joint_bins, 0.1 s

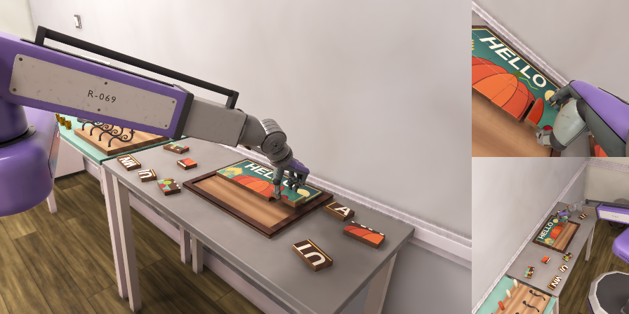R joints -4 69 115 18 -35 -28, 705 97 782, 0 0 -100, 94 35 0, 46, tips 16 15 122, 24 76 123, 6 76 123, -8 28 64, -17 31 56. Torso joints 692. Base. Camera 230 -632 1258, 36 84 -40, 92 -39 2

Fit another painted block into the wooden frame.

128 127 127 130 131 125 86 128 128 128 128 128 128 128 128 128 128 128 128 128 128 128 128 128 128 128
